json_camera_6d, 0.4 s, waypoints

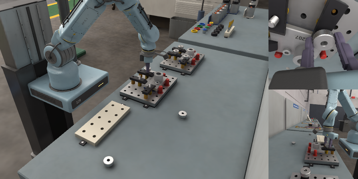R 71 -104 1187, 1 83 56, -3 -56 83, 35. Base. Camera 667, 0 -83 -56
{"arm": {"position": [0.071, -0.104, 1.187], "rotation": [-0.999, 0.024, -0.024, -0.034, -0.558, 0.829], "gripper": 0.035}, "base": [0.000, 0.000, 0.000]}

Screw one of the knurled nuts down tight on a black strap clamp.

{"arm": {"position": [0.059, -0.108, 1.192], "rotation": [-0.744, -0.369, 0.558, 0.669, -0.419, 0.614], "gripper": 0.000}, "base": [0.000, 0.000, 0.000]}
